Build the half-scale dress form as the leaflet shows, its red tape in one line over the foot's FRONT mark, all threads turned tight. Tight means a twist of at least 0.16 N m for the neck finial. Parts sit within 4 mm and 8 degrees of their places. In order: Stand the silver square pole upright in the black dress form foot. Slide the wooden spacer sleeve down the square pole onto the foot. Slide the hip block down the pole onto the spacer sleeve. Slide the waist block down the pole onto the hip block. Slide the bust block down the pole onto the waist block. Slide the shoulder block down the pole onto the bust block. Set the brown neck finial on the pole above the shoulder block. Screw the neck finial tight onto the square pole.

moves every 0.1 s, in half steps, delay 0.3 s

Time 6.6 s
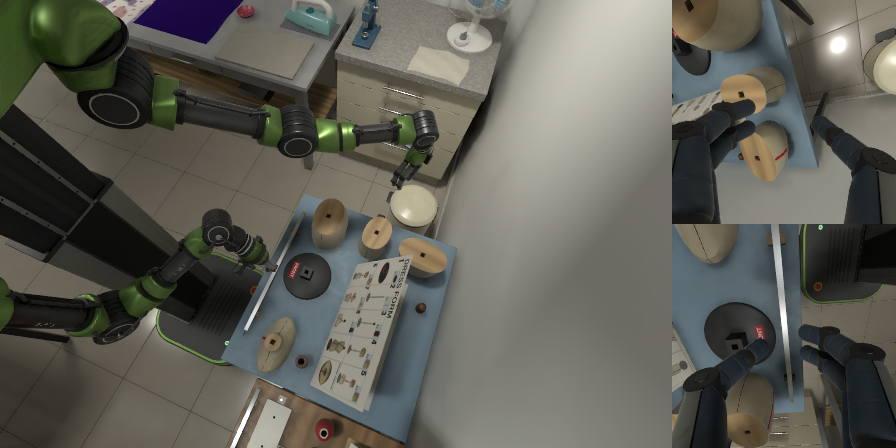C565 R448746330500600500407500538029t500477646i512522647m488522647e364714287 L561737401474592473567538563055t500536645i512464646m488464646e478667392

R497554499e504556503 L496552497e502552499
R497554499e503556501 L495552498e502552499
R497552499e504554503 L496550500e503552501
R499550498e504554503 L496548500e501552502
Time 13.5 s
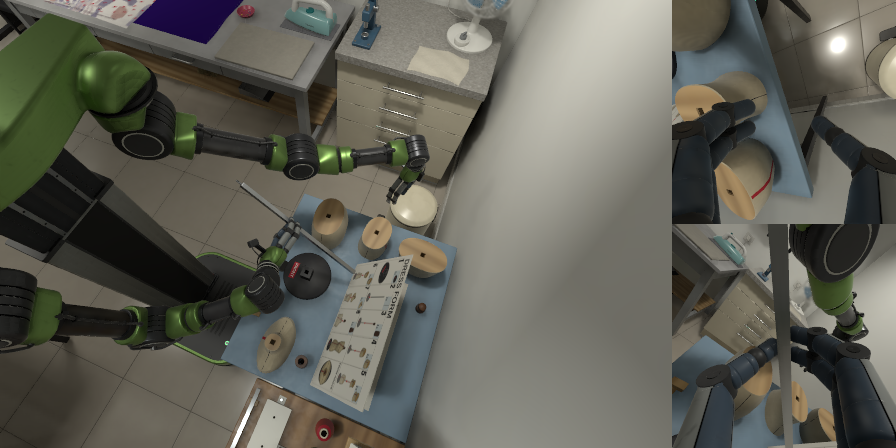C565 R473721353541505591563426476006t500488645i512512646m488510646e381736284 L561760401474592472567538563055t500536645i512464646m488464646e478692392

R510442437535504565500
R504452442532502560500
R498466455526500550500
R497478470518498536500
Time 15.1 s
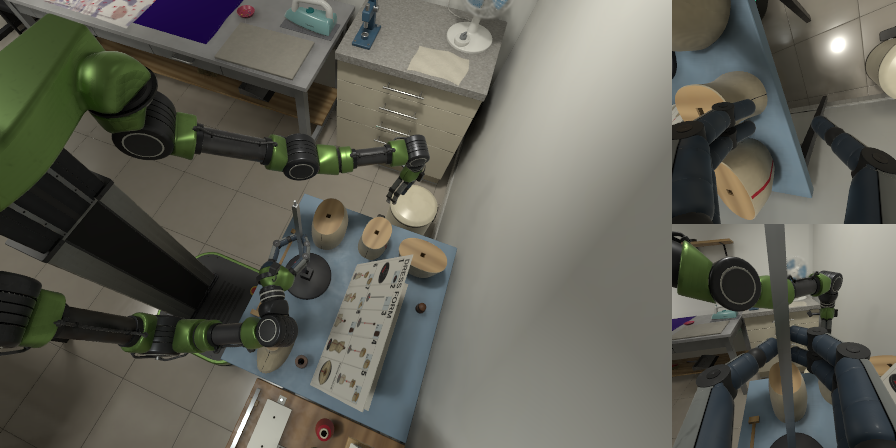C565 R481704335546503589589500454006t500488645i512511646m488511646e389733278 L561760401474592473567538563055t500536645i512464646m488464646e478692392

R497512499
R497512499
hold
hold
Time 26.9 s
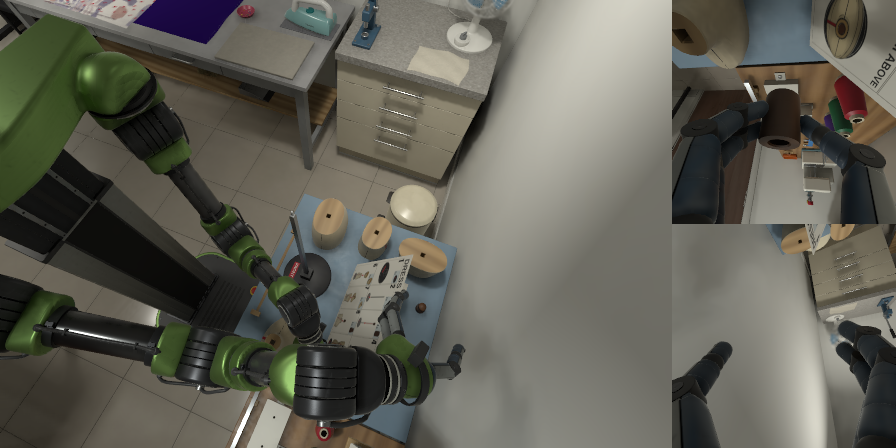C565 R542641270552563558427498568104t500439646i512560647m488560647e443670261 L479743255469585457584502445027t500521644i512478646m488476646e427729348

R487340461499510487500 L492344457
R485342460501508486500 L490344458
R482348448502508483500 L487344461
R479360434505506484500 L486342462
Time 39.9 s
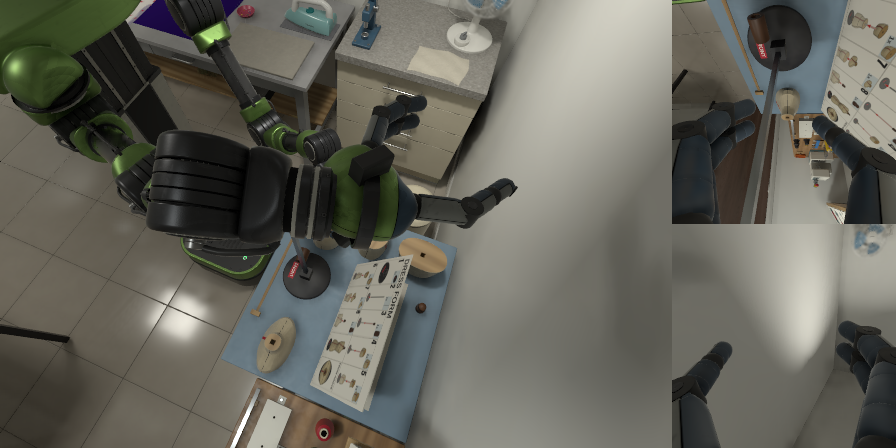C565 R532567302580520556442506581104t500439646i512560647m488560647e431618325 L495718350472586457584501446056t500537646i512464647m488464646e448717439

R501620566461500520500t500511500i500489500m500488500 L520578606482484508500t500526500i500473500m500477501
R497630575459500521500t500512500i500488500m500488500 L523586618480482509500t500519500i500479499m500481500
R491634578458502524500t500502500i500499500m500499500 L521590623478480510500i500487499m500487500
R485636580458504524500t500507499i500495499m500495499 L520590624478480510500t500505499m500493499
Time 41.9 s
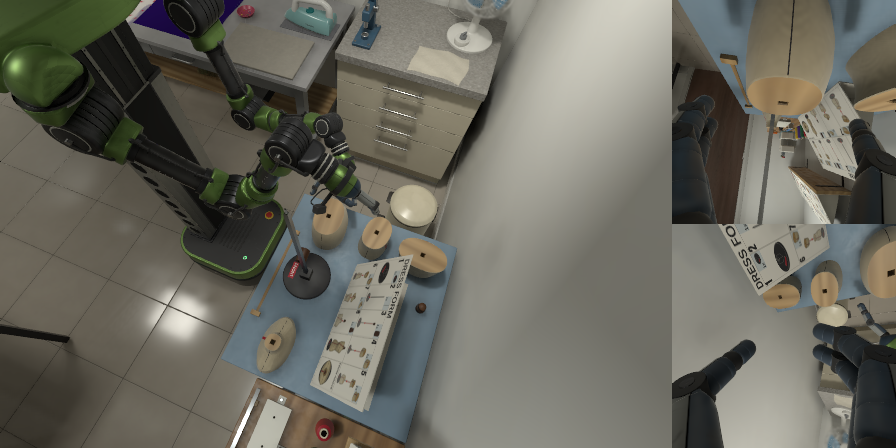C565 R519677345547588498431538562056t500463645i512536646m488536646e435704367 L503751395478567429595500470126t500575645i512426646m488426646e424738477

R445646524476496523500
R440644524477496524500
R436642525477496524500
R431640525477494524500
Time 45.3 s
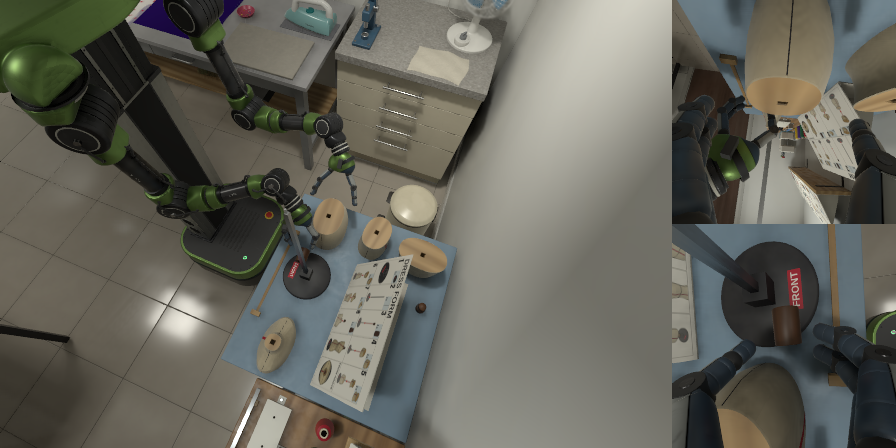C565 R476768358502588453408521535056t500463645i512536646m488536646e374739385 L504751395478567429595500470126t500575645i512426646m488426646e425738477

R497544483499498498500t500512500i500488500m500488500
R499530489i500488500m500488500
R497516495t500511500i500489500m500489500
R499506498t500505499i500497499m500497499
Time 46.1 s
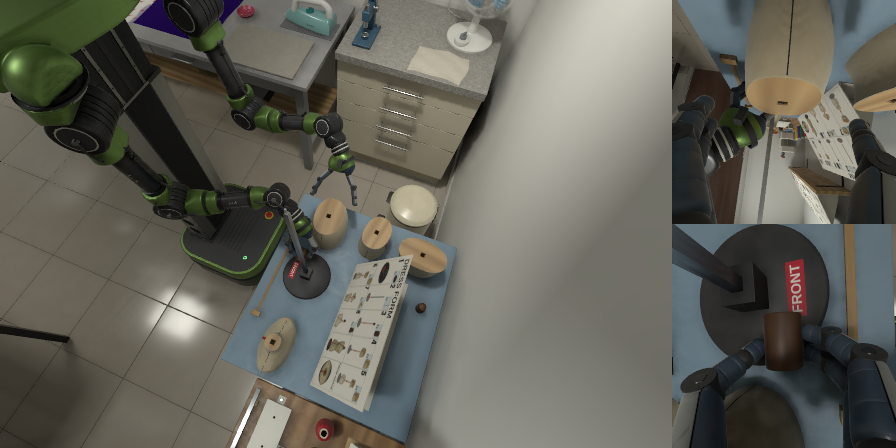C565 R476780353503588453408521533033t500475645i512524646m488525646e371740384 L503751395478567429595500470126t500575645i512426646m488426646e425738477

Rt500521492
Ri500481494m500480494
R498492501
R498482501
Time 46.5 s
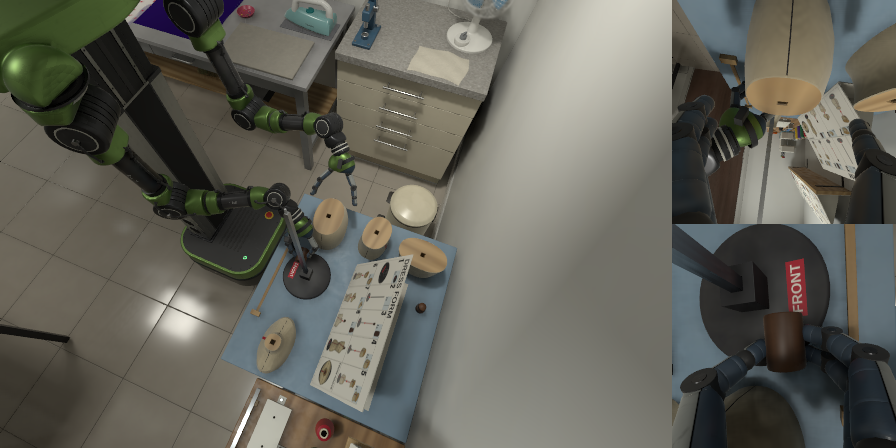C565 R476781353503588453408521533030t500478644i512524646m488525646e372740384 L503751395478567429595500470126t500575645i512426646m488426646e425738477

R498460501499502498500
R500436500501504497500
R506410499501510490500
R514388497504518482500
R520372495507528471500
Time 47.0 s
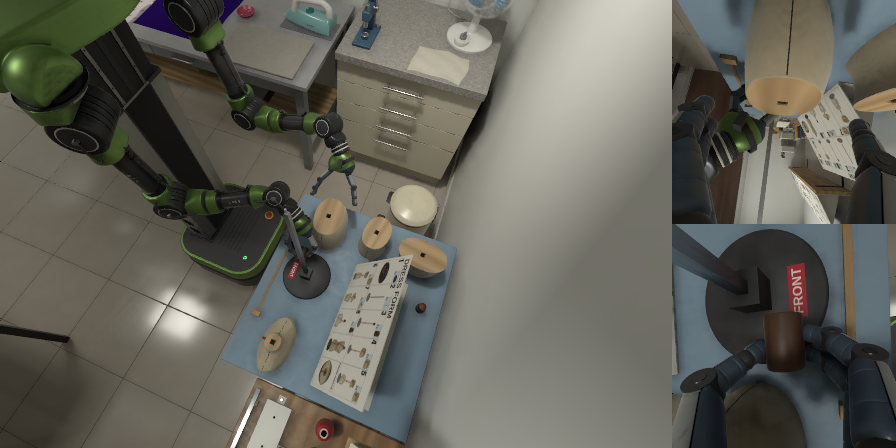C565 R476777353503588453408521534030t500477644i512524646m488524646e372740384 L504751395478567429595500470126t500575645i512426646m488426646e425738477

R527358494509536463500
R528352493510540457500
R530350492510542453500
R529350490510542453500
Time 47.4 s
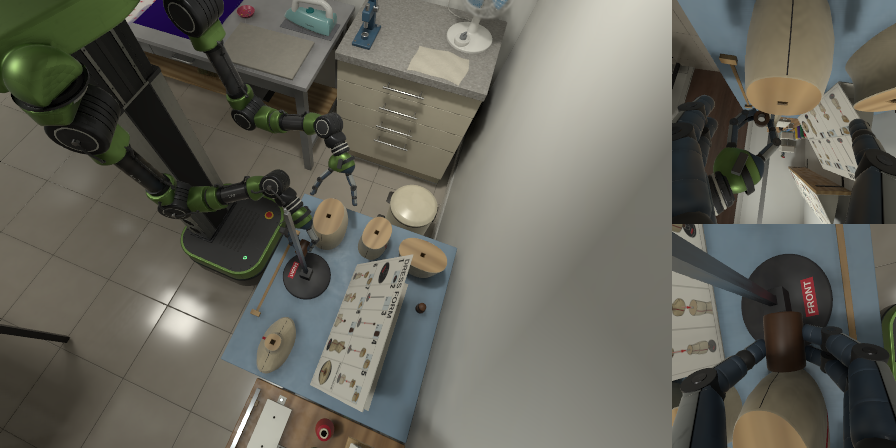C565 R479758353508589454416531544030t500477644i512524646m488524646e375739384 L503751395478567429595500470126t500575645i512426646m488426646e425738477

R528350489510542453500
R528348489512542452500
R527350487512542452500
R526350485514540451500
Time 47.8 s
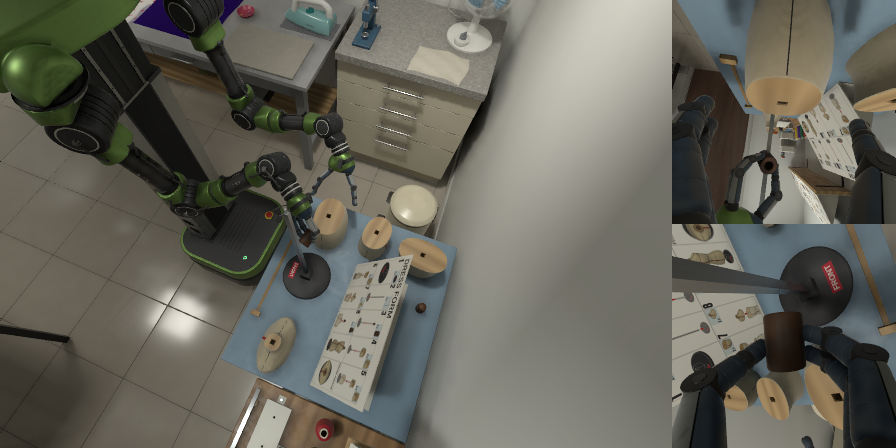C565 R484733351521587456440547564030t500477644i512524646m488524646e386737385 L504751395478567429595500470126t500575645i512426646m488426646e425738477

R525350484515540450500
R524348482514540448500
R520350482516542447500
R513352481516542447500
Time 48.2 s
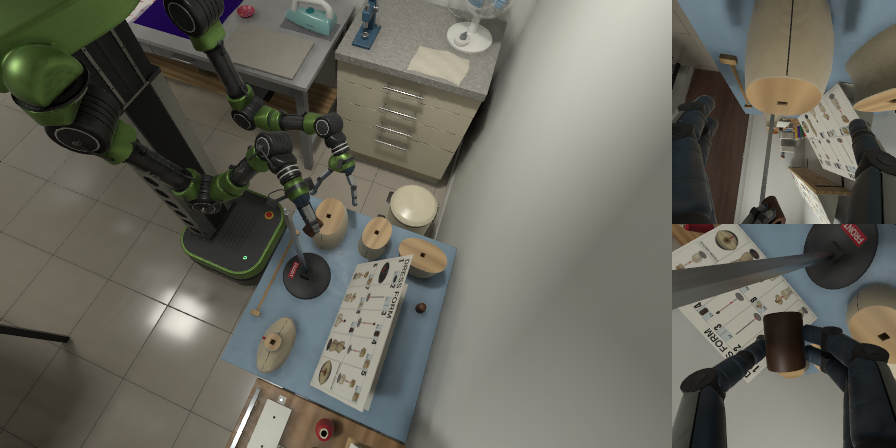C565 R489708349535583456472554579030t500477644i512524646m488524646e401732385 L504751395478567429595500470126t500575645i512426646m488426646e425738477

R503356480517542445500
R490364478518540442500
R476372477518540442500
R458386478518540442500
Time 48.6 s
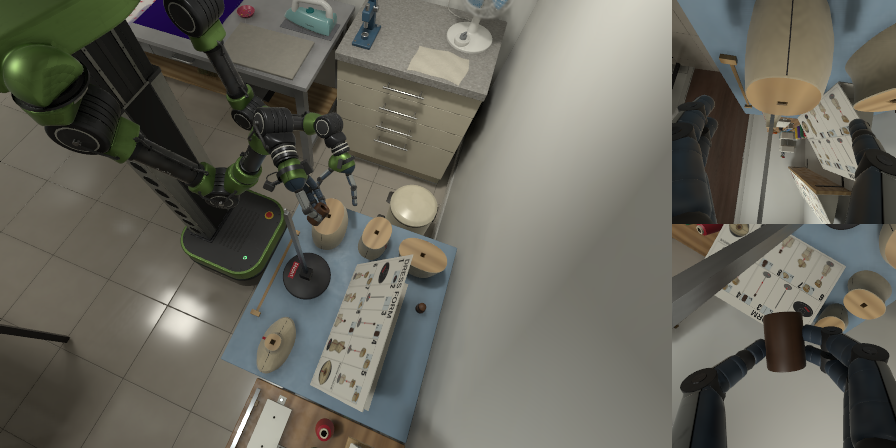C565 R493683346549574453508549587030t500477644i512524646m488524646e417723386 L504751395478567429595500470126t500575645i512426646m488426646e425738477

R444398479518540442500
R432422481519538444500
R424444483518536446500
R429468487517530456500
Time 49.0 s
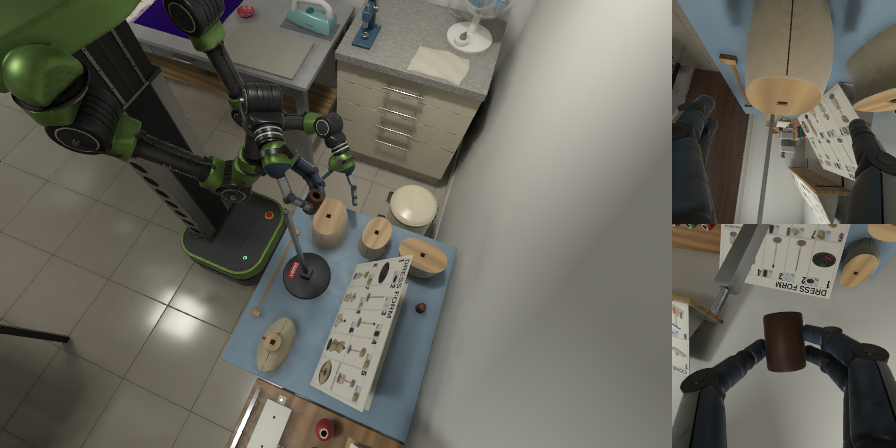C565 R490662342560560447543532585030t500477644i512524646m488524646e429713386 L504751395478567429595500470126t500575645i512426646m488426646e425738477

R441486489512524468500
R462496494508514482500
R480498497504508491500
hold
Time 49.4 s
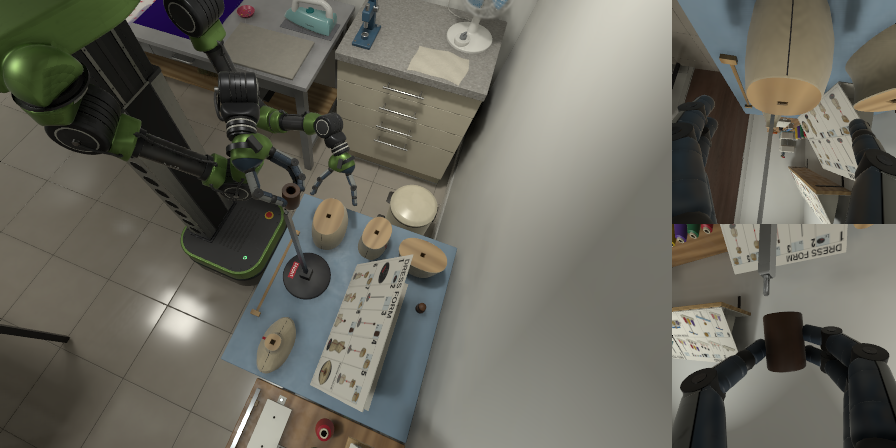C565 R478652339565547440565507576030t500477644i512524646m488524646e432710386 L503751395478567429595500470126t500575645i512426646m488426646e425738477

R496498500
Rt500520493m500480493
hold
hold
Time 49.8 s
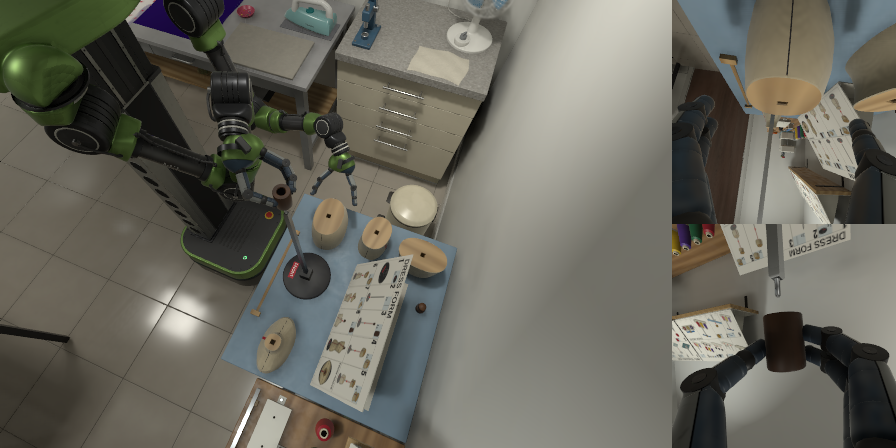C565 R475652338565544438569501573030t500477644i512524646m488524646e431711386 L504751395478567429595500470126t500575645i512426646m488426646e425738477

hold
hold
R496500500
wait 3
R497504499
R499514498
R498530497
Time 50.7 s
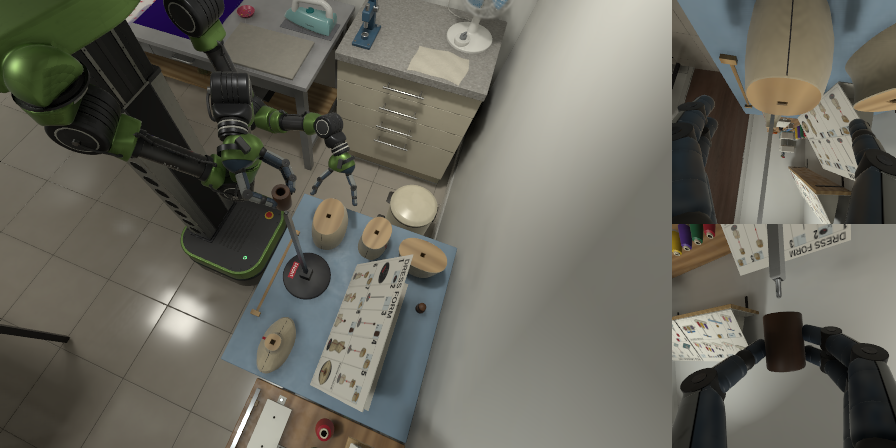C565 R475652338565544438569501573030t500477644i512523646m488524646e431711386 L504751395478567429595500470126t500575645i512426646m488426646e425738477

R498544497
R498556497499500498500
R499564498
R501574497
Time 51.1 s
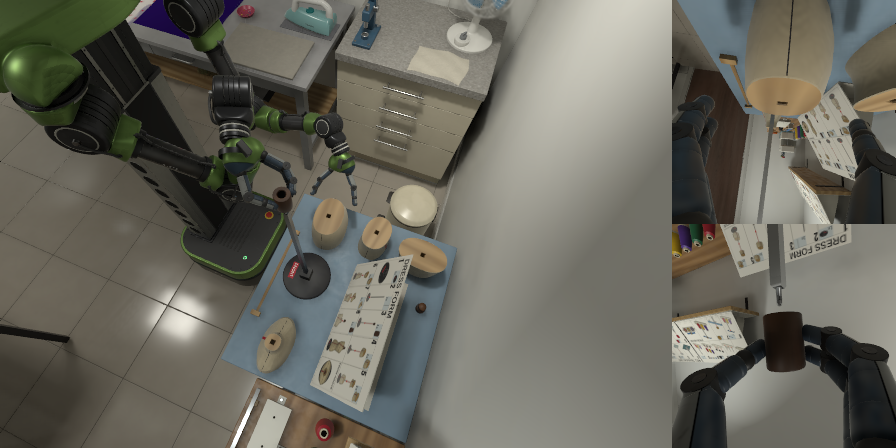C565 R475655338565544438569501573030t500477644i512523646m488524646e429713385 L504751395478567429595500470126t500575645i512426646m488426646e425738477

R504580495
R509588495
R510592494
R509598495
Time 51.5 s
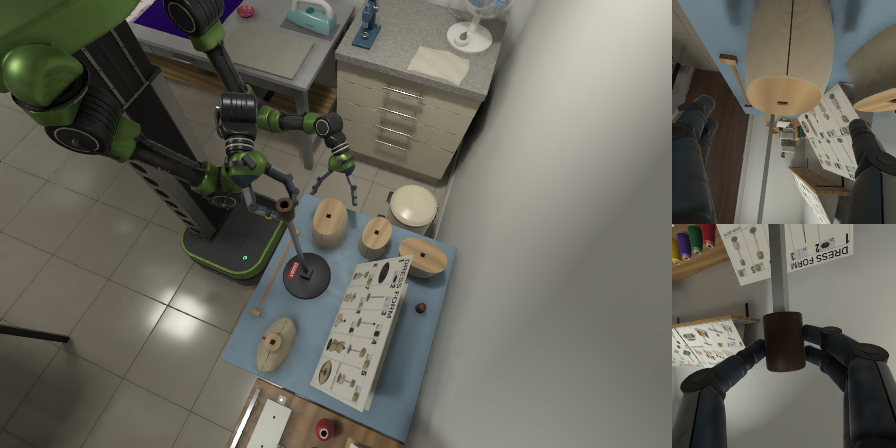C565 R475666338565544438569501573030t500477644i512523646m488524646e420721385 L503751395478567429595500470126t500575645i512426646m488426646e425738477

R507604496
R503614498
R502624499
R499632498
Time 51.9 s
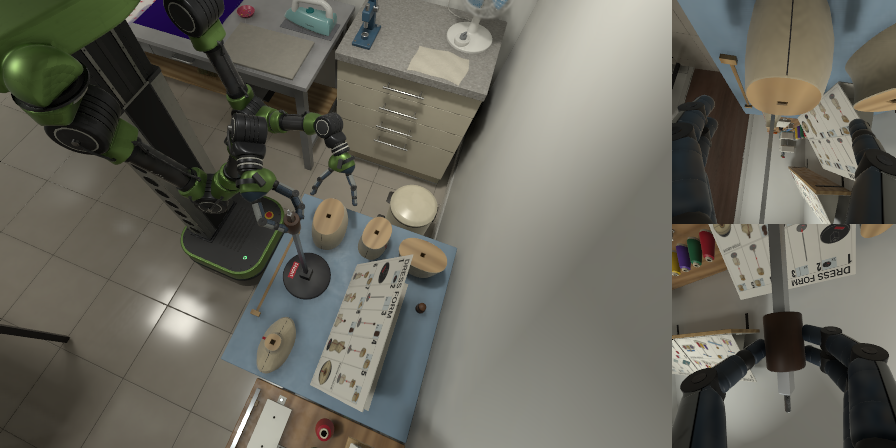C565 R477682337565543438569501573030t500477644i512523646m488524646e407729384 L504751395478567429595500470126t500575645i512426646m488426646e425738477

R497636499
R497638499
R497638502
R497640502
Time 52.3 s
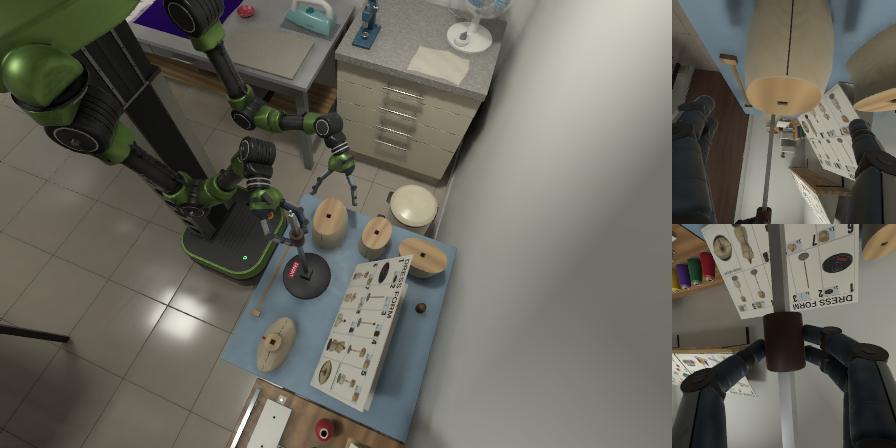C565 R478703336565543438569501573030t500477644i512523646m488524646e391736384 L503751395478567429595500470126t500575645i512426646m488426646e425738477

R497640502
R498640501
R497638499
R497636499
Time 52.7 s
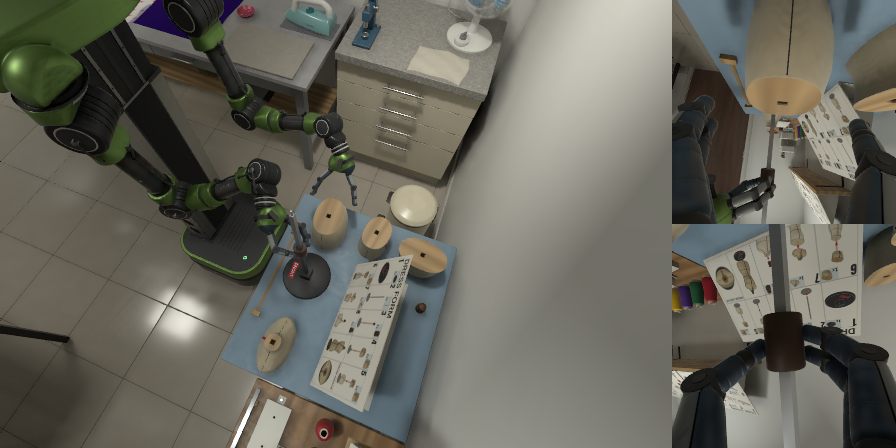C565 R478727336565543438569501573030t500477644i512523646m488524646e377739384 L503751395478567429595500470126t500575645i512426646m488426646e425738477

R496632500
R497620502
R497600502503500501500
R498574501
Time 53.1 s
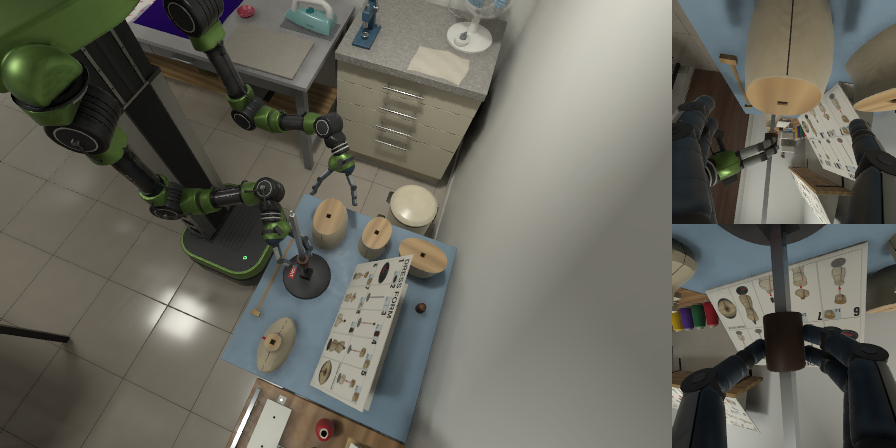C565 R478750336565543438569501573030t500477644i512523646m488524646e369740384 L503751395478567429595500470126t500575645i512426646m488426646e425738477

R498550501t500515495i500486496m500484495
R498530501t500505499i500495499m500495499
R498514501t500499500i500501500m500501500
R498506501t500498500i500502500m500502500
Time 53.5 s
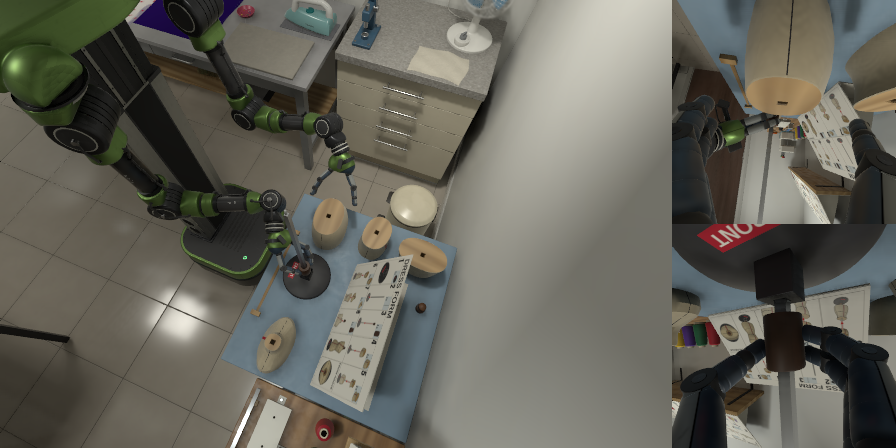C565 R478767336565544438569501573030t500477644i512523646m488524646e367740384 L504751395478567429595500470126t500575645i512426646m488426646e425738477

Rt500497500i500503500m500503500
Rt500497500i500504500m500504500
Rt500497500
Rt500497500i500503500m500503500
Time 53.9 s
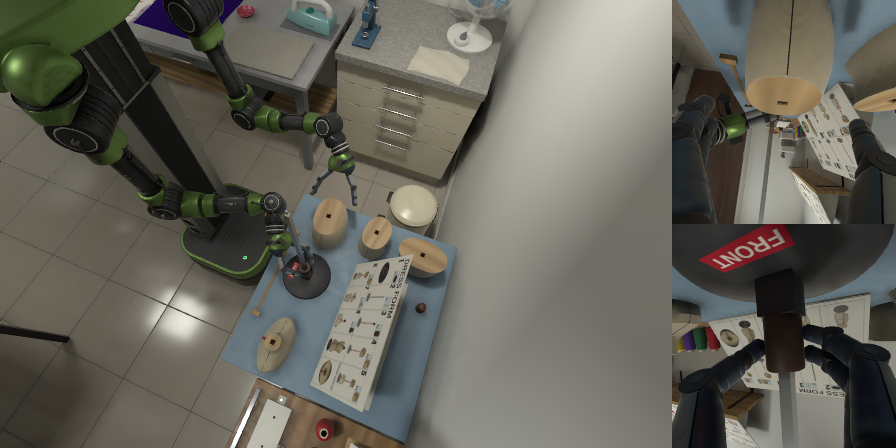C565 R478770336565544438569501573034t500474645i512525646m488526646e367740384 L503751395478567429595500470126t500575645i512426646m488426646e425738477

Rt500497500i500502500
Ri500502500
Rt500498501m500501500
hold
hold
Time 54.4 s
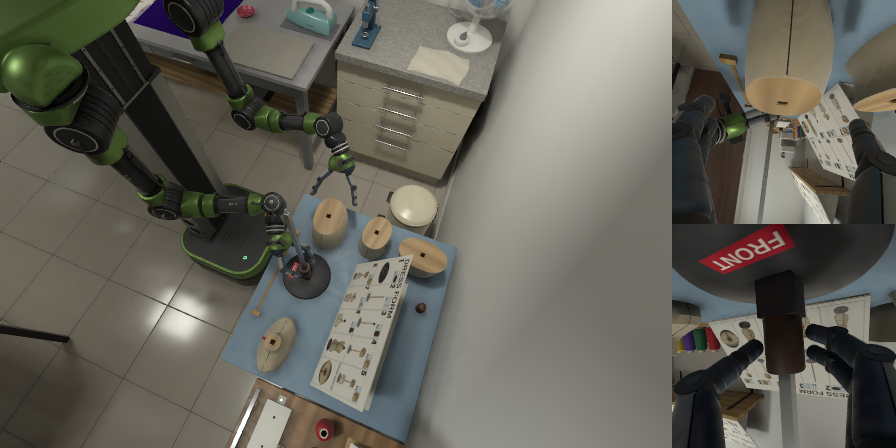C565 R478770336565544438569501573043t500470645i512529646m488530646e367740384 L503751395478567429595500470126t500575645i512426646m488426646e425738477

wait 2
R492490507t500494500i500506500m500506500 L497506495
R486478515 L495516487
R470460528501498502500 L491534475
R458448540505496502500t500497500i500504500m500503500 L488548466
R450444549516490507500t500490500i500511500m500510500 L486556462
R450448554528482514500t500484500i500516500m500516500 L486554462t500496500i500505500m500505500
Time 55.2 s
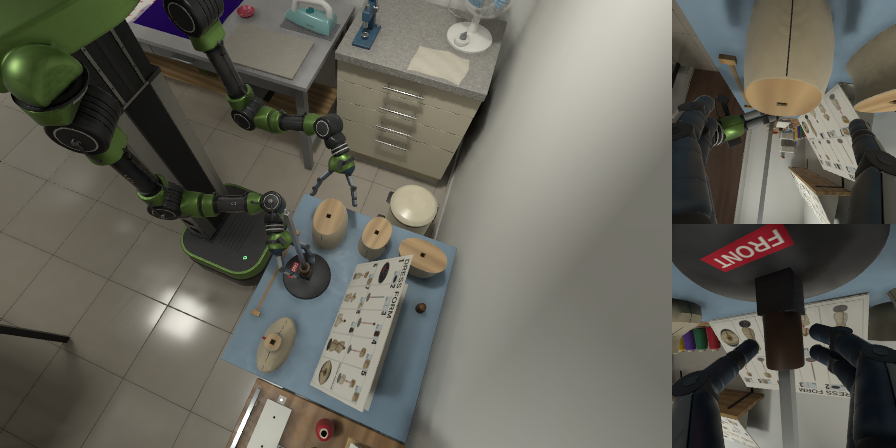C565 R477769337565544438569501573052t500465646i512534646m488534646e367740384 L503752394478567429595500470126t500575645i512426646m488426646e425738476

R453458554542474522500 L490544469t500488500i500512500m500513500
R454466556551466526500i500509500 L492532477t500488500i500512500
R454472556555462529500m500504500 L495518487t500489500i500511500m500511500
R452472557558460529500 L497508495500500500500t500498500i500501500m500501500
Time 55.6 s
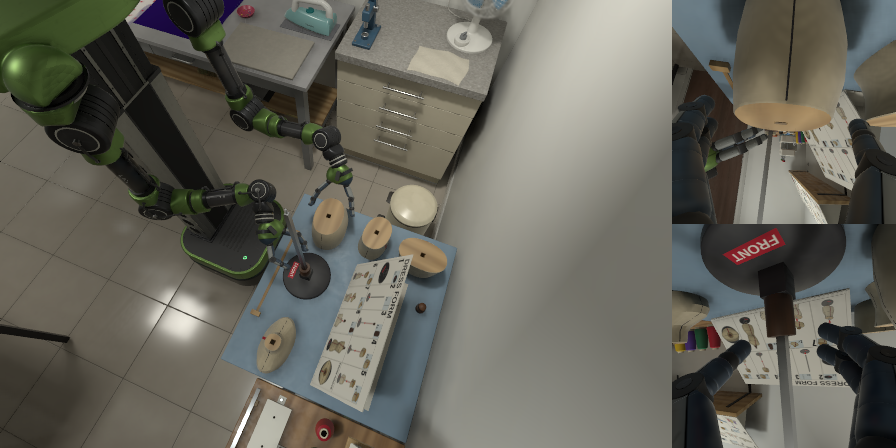C565 R470760345566551445565497576071t500455646i512544646m488543647e359740384 L501761388477567429595500470126t500574646i512427647m488427647e424738476

R453472554555460529500 Lt500491502i500508502m500507502
R455474551551462526500 Lt500480502i500516502m500515502
R463480539541468520500 Lt500473502i500522502m500521502
R472486527531476515500 Li500522502
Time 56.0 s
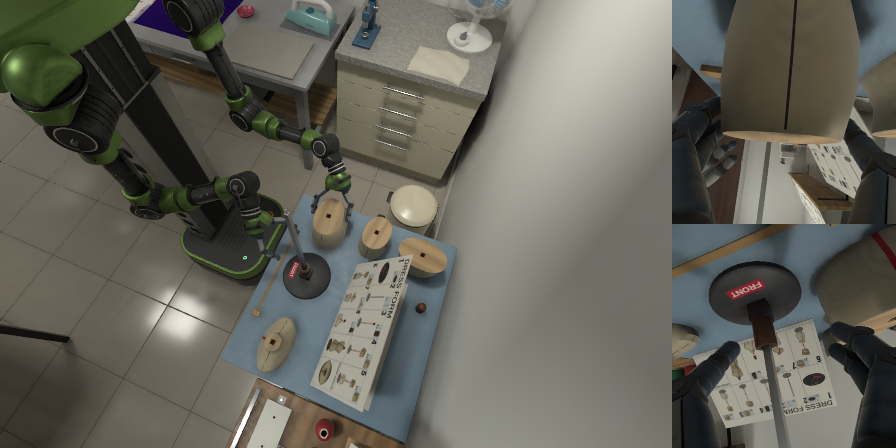C565 R462756355564574478550481584088t500447646i512552646m488552647e354740384 L501765385477567429595500470107t500562646i512438646m488439646e423738475

R484492516 Lt500473500i500524501m500523501
hold
R497498502503498501500
R498498501 Lm500522501
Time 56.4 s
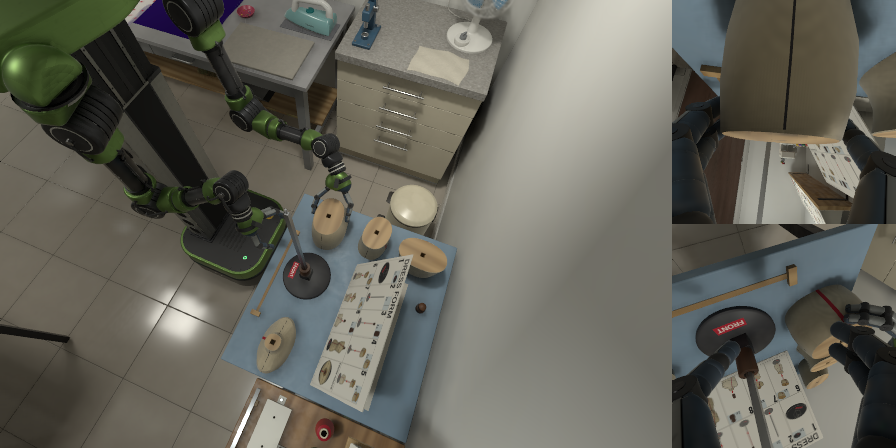C565 R455753363555583510537465586088t500447646i512552646m488552647e356740385 L501765385477567429595500470104t500560646i512439647m488440647e424738475

hold
hold
L497490499
L497478499
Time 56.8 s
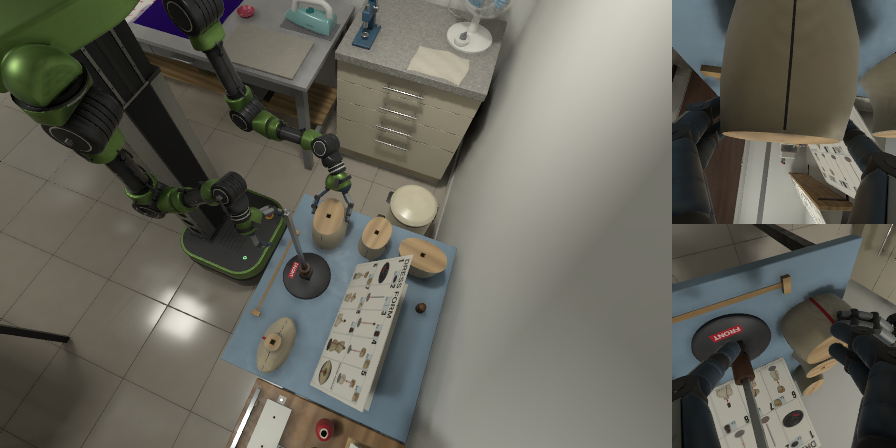C565 R455752364554583515535462585088t500447646i512552646m488552647e356740385 L501765385477567429595500469103t500560646i512439647m488441647e424738475

L498452497
L500424491500500500500
L503398477500502500500
L504380463500504500500
L507368448500506500500
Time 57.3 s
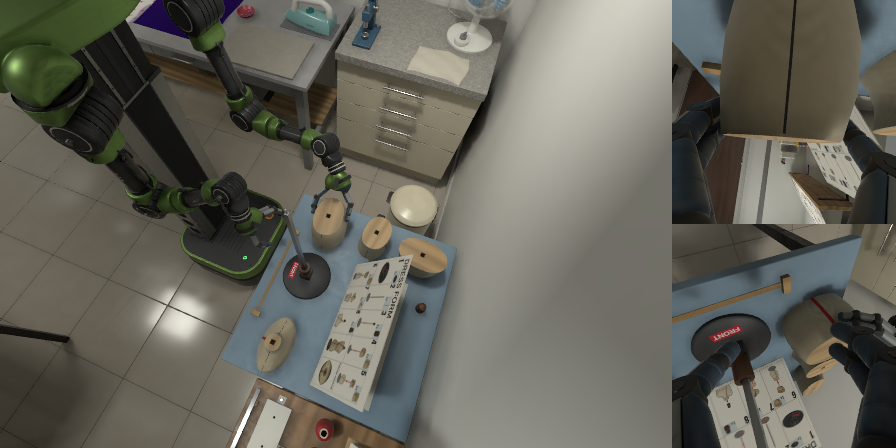C565 R455752364553583515535462585088t500447646i512552646m488552647e356740385 L500763385477567429595500469103t500560646i512439647m488441647e424738475

L508360436500508500500
L506356430498508501500
L506354430498508501500
L505354431497506499500
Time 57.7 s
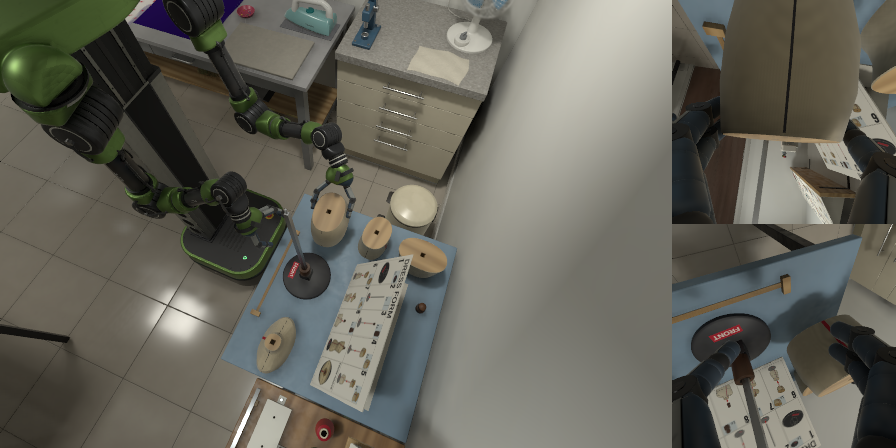C565 R455752364554583515535462585088t500447646i512552646m488552647e356740385 L501745379476567430595500468103t500560646i512439647m488441647e430736470

L504354434499506498500
L503352436
L505350440499504498500
L506348446
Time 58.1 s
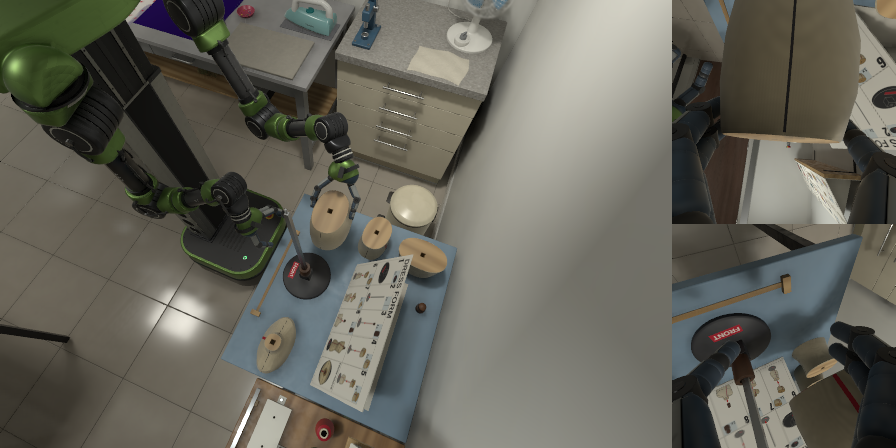C565 R455752364554583515535462585088t500447646i512552646m488552647e356740385 L503721367473567431593501464103t500560646i512439647m488441647e443728457

L506346450497504499500
L505344460
L503342469
L498340480496498500500
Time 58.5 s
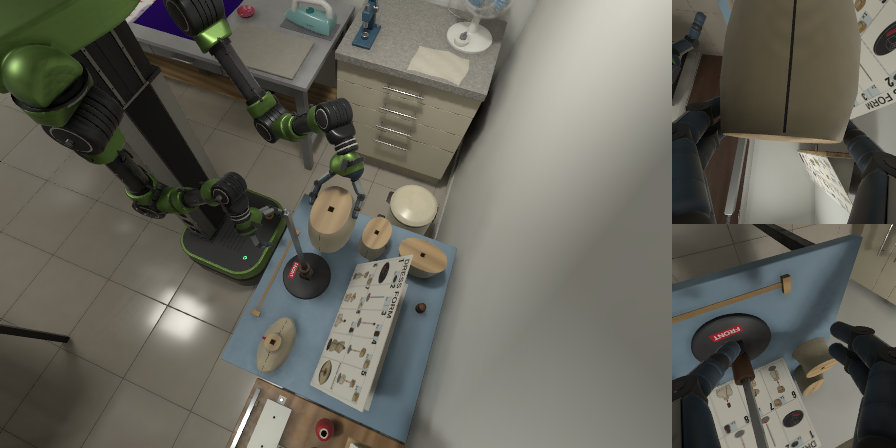C565 R455752364554583515535462585088t500447646i512552646m488552647e356740385 L504697356472567432592500462103t500560646i512439647m488441647e454716444

L493340488494496501500
L481342495495494503500
L467348498496494505500
L441364494497492504500
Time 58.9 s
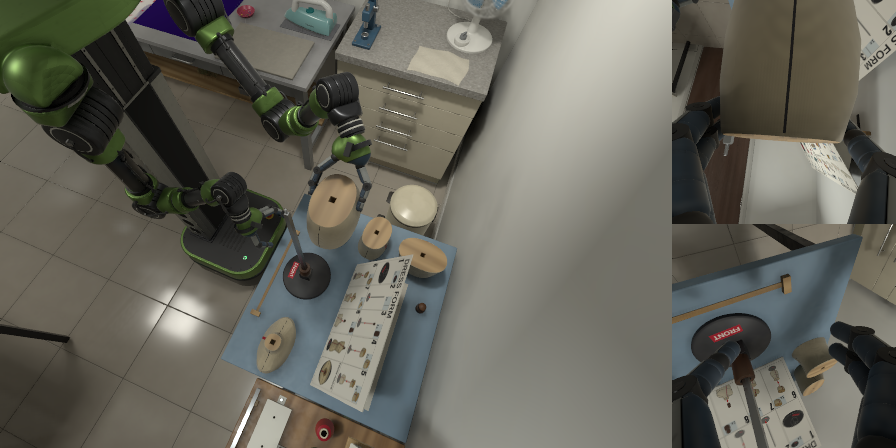C565 R455752364554583515535462585088t500447646i512552646m488552647e356740385 L505671350471566431592500460103t500560646i512439647m488441647e464700433

L416386485499490503500
L395420472503490501500
L386450461503492498500
L402476461505494497500
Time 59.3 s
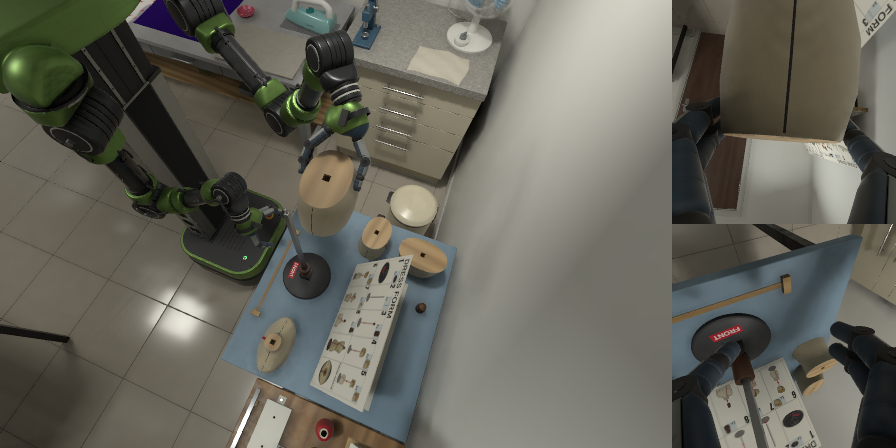C565 R455752364554583515535462585088t500447646i512552646m488552647e356740385 L500646349472564429593501464103t500560646i512439647m488441647e468684425

L428490467503496496500
L462496482
L484498495
L495498503500500500500
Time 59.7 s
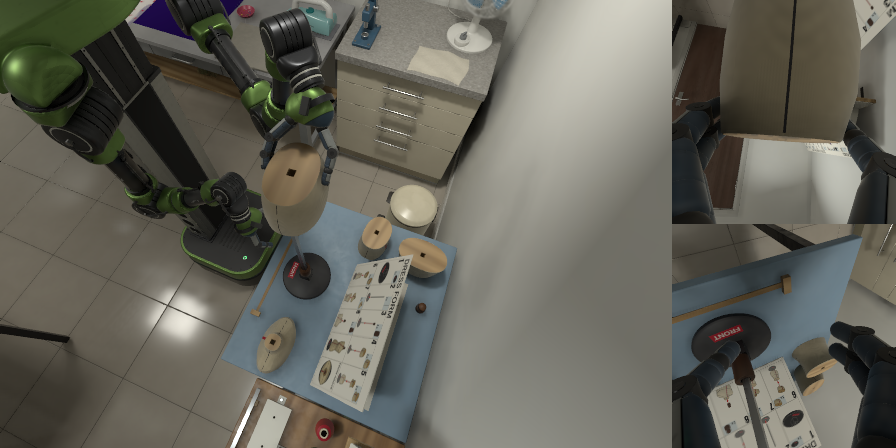C565 R454752364554583515535462585088t500447646i512552646m488552647e356740385 L483636343476566429595501469103t500560646i512439647m488441647e460678414

hold
hold
L497496504
hold
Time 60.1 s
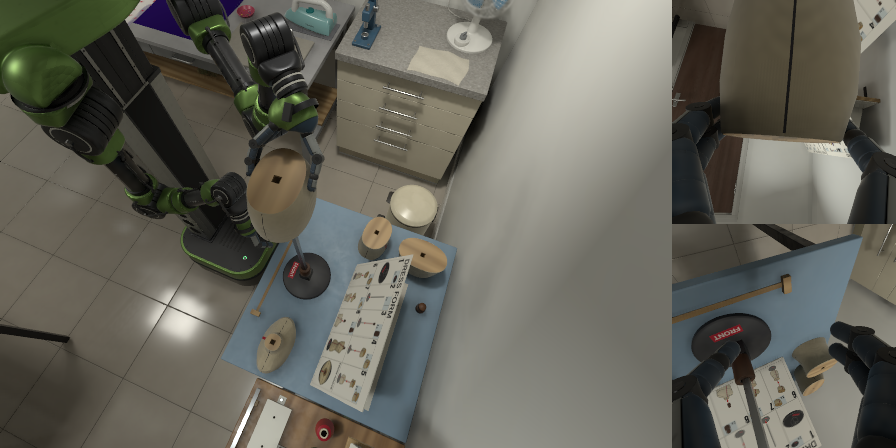C565 R455752364554583515535462585088t500447646i512552646m488552647e356740385 L478636340477566429595500470103t500560646i512439647m488441647e456678412

hold
L499496507
hold
hold
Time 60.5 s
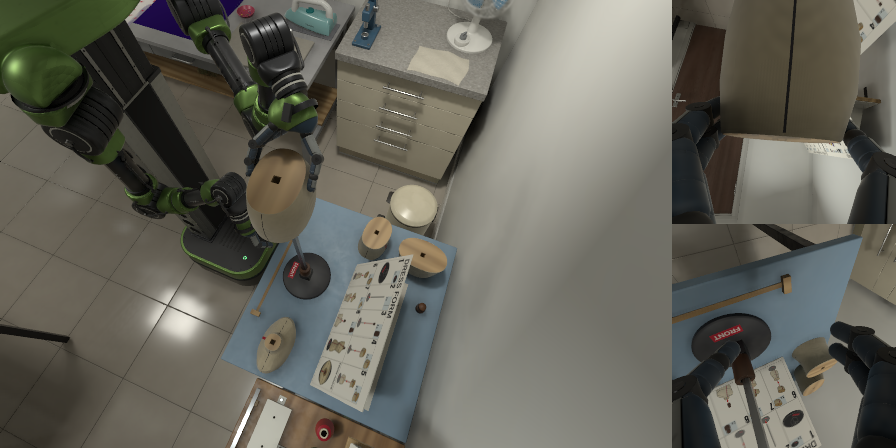C565 R455752364554583515535462585088t500447646i512552646m488552647e356740385 L478636340477567429595501470103t500560646i512439647m488441647e456678412

L498496505
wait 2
L498502505
L499510507497500499500
L498526508496500500500
L499540510
